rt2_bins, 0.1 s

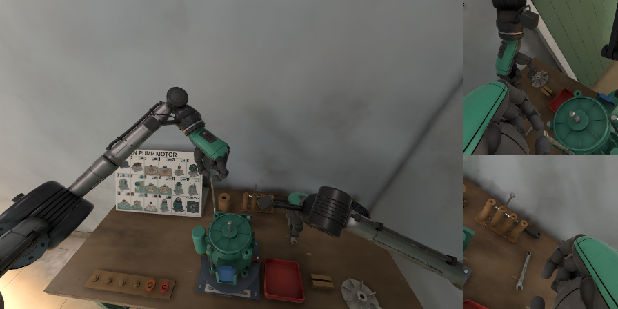R 398 -124 263, 0 -1 -100, 100 -9 0, 12, tips 17 28 106, 17 66 108, 6 43 74, -10 40 66, -21 39 60. L 436 101 372, -11 0 -99, 35 94 -4, 2, tips 18 -34 106, 19 -56 108, 6 -45 63, -10 -43 56, -22 -41 51. Base. Camera 98 10 693, 82 9 -57, 11 -99 0

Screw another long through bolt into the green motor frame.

0 128 128 128 128 128 128 222 128 128 128 128 128 128 128 128 128 128 128 128 128 128 128 128 128 126 128 128 128 254 128 128 128 128 128 128 128 128 128 128 128 128 128 128 128 128 128 128
